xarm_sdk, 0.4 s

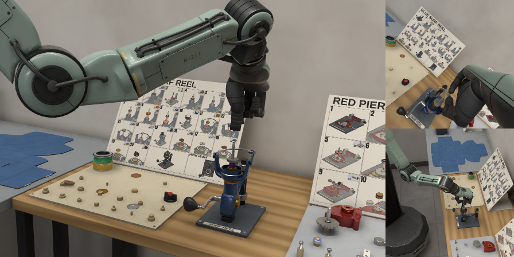R 707 154 213, 0 0 -100, 52 85 0, 2, tips 22 41 129, 25 70 131, 8 53 80, -13 50 71. Base. Camera 360 -660 440, 28 93 -25, 96 -28 5
arm.set_servo_cartesian([706.5, 154.2, 213.1, -179.8, -0.1, 148.4])
arm.set_gripper_position(13)
arm.move_thumb(22.5, 40.9, 129.0)
arm.move_index(24.7, 70.1, 130.8)
arm.move_middle(8.2, 53.3, 80.3)
arm.move_ring(-13.4, 50.2, 71.4)
base.move(0.0, 0.0, 0.0)

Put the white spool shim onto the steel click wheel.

arm.set_servo_cartesian([706.7, 154.3, 209.8, -179.8, 0.0, 148.4])
arm.set_gripper_position(0)
arm.move_thumb(22.6, 43.2, 127.8)
arm.move_index(25.2, 67.4, 129.3)
arm.move_middle(8.2, 53.3, 81.0)
arm.move_ring(-13.5, 49.8, 72.1)
base.move(0.1, 0.0, 0.0)
